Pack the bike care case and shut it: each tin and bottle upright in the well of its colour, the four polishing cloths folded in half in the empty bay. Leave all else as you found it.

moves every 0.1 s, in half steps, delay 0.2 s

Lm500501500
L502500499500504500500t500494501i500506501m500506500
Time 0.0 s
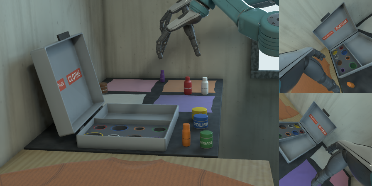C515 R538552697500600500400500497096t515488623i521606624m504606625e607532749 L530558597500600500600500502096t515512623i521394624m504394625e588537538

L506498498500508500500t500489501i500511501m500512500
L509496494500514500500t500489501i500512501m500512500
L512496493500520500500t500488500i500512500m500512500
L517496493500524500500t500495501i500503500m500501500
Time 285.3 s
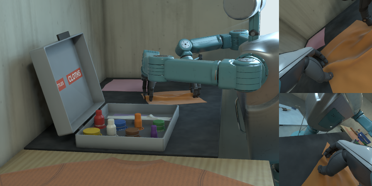C515 R560630743500600499521499402032t516530622i521575625m504578624e619576783 L508630732500600500521500402036t516476624i521425625m504425625e517577636

Ri500506501
Rt499489501
Rt499491500i500501500 Lt500505500
Rt500491500 Lt499513500i500495500m500495500
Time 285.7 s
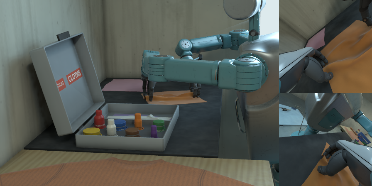C515 R560629742500600499521499402043t515520624i521578626m504578625e619576783 L509630732500600500521500402036t516476624i521425625m504425625e517577636

R500500500t500492500 L500500500t499519500i500491500m500490500
Rt500493500 Lt500520500
Rt500496500 Lt500516499
Lt500506500m500498501
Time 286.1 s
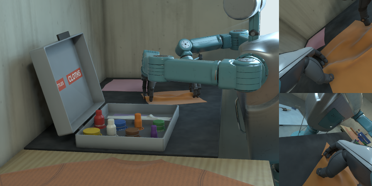C515 R560629743500600499521499402051t515513624i521579626m504578625e619576783 L509630732500600500521500402054t515488624i521419625m504419625e517577636

Rt500503500i500499500 Lt500496501
Rt500504500 Lt500493501
Rt500505500 Lt500495500i500501500m500501500
R500502500 L500502500t500496500
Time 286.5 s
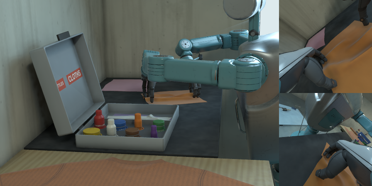C515 R560629743500600499521499402052t515511624i521578626m504578625e619576783 L508629732500600501521501402065t515496624i521416625m504416625e517577636

Lt500498500i500503500m500502500
L500502500t501492500i500507500m500504500
Lt501486499i500511499m500506499
Rt500502500 Lm500506499
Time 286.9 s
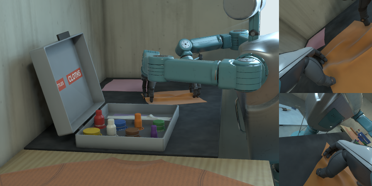C515 R560629743500600499521499402049t515514624i521578626m504579625e619576783 L508629732500600501521501402057t515490624i521419625m504417625e517577636

Ri500498500 Lt500490499i500507500m500507500
Rt501508499i500495499m500498499 Lt500496499m500505500
Rt501514498i500491498m500496499 Lt500499500m500505500
Rt501514498i500491498m500495499 Lm500504500
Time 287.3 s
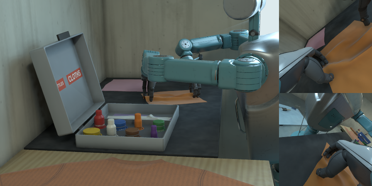C515 R560629743500600499521499402047t515515624i521577625m504578625e619576783 L509630732500600501521501402036t516478623i521429625m504425625e517577636

Rt501513498i500491499m500494500 L500502500
Rt500505500i500496500 Lt500502500i500498500m500499500
Rt499491502i500507502m500501501 Lt499505501i500494501m500495501
Rt499487502i500510502m500504501 Lt499507501i500492501m500494501
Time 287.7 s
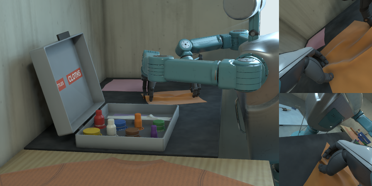C515 R560630743500600499521499402024t516530622i521566624m504572624e619576783 L508630732500600501521501402035t516478624i521430625m504427625e517577636

Li500492501m500494501
Rt500492501i500505500 Lt500506500i500493500m500495500
Lm500495500
Rt500496501i500503500 Lt500504500i500496500
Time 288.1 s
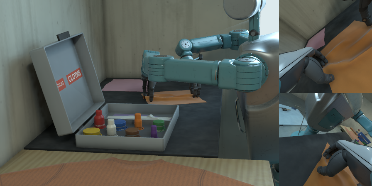C515 R560629742500600499521499402041t515519624i521574625m504575625e619576783 L509629732500600501521501402046t515484624i521422626m504423625e517577636

Ri500501500 L500500500
Ri500499500 Lt500497500i500504500m500504500
L498502501t500495500
Rt499496500 Li500505500
Lt500495500i500505500m500504500
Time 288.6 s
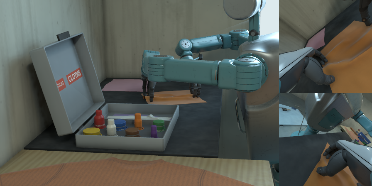C515 R560629742500600500521500402043t515518625i521576625m504576625e619576783 L508629732500600501521501402047t515484624i521422626m504423625e517577636

Lt500498500i500502500m500501500
Lt500492499i500506499m500502500
Lt501486497i500510498m500504499
Lt501484497i500511498m500506499
L501502502t501487498i500508499m500506499
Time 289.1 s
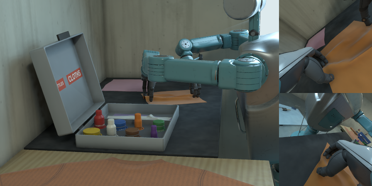C515 R560629742500600500521500402044t515517625i521576625m504576625e619576783 L508630732500600501521501402034t515476624i521429625m504426625e517577636

Li500505499m500506499
Rt499498500 Lt500497500m500504500
Lt499500500i500501500m500503500
Lt499503501i500499501
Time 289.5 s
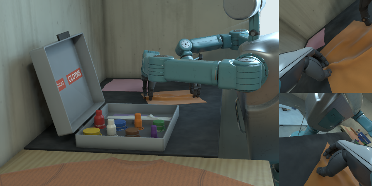C515 R560629742500600500521500402043t515517625i521576625m504576625e619576783 L509630732500600501521501402014t517464622i521438623m504433624e518578636

Lt499509502i500495502m500499501
hold
Lt499504502i500498501m500500501
Lt500499500m500499500
Lt501492498i500504499m500501499
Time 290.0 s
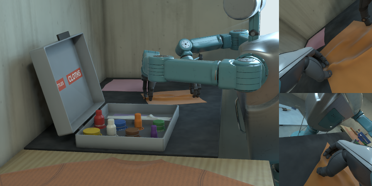C515 R560629742500600500521500402043t515517624i521576625m504576625e619576783 L509630732500600501521501402023t515472624i521435625m504434625e518577636

Lt501486496i500508498m500504499
L500502500t501486496i500509497m500505499
hold
Lt500495499i500503499
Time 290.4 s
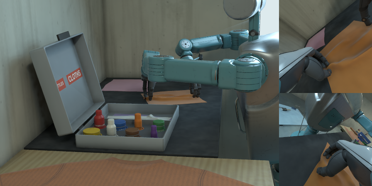C515 R560629742500600500521500402043t515517624i521576625m504576625e619576783 L509630732500600501521501402006t516460621i521441623m504437624e518578636

Lm500502500
Li500502500
Lt500497499i500503500m500502500
Rt499498499 Lt500496499i500504500m500502500
Lm500502500
R500500500 Lt500495499i499505499m500502500
R500500500t500500501 Lt501494498m500502499
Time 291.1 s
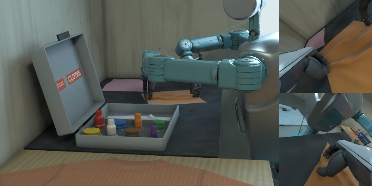C515 R560629742500600499521499402045t514516624i521576625m504576625e619576783 L509630732500600501521501402000t516457621i521443624m504441624e517578636

Rt501502501 Li499506498
Lt501493498m500502500
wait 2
Rt501502500 Li500507498m500502500
Rt501501500i500501500m500501500 Lt501493497
R500502500 Li500508497
R500504500i501500500m500499500 Lt501492497m500502499
Rt501507499i500495499m500497499
